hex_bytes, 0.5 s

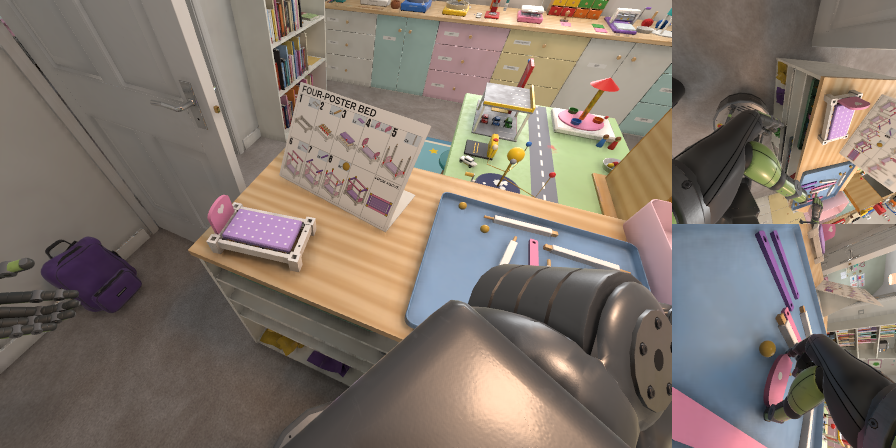R 571 604 252, 20 87 45, -91 0 41, 60, tips 13 -5 124, 14 98 126, 6 43 74, -10 40 66, -22 39 59. L -430 373 201, 90 18 39, 22 -97 -6, 96, tips 15 12 123, 21 -106 124, 4 -106 125, -13 -107 122, -28 -104 102. Base. Head -37 49. Camera 620, 0 76 65, 100 0 0

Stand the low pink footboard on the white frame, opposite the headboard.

7D87FD7BC8008008008DA7FD83280C8007B980C8008017D18017FF7D380C80D7DF803801806800800800000800800800800800800800800800800800800800800800800800800800800
